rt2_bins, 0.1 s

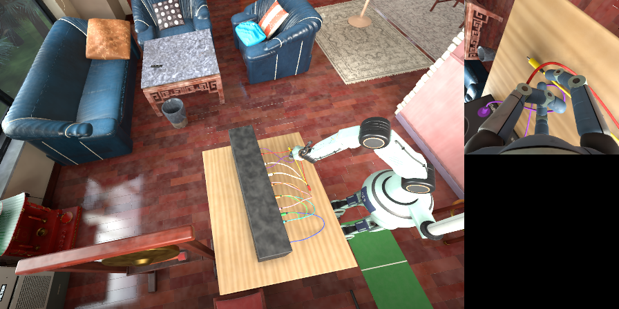R 447 -348 38, 13 -58 -80, -18 78 -59, 24, tips 0 28 102, 13 8 147, -13 8 147. Base. Camera 785 353 1254, 5 -51 -86, -99 6 -9

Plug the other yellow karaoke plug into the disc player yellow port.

0 129 124 125 128 128 128 214 128 128 128 128 128 128 128 128 128 128 128 128
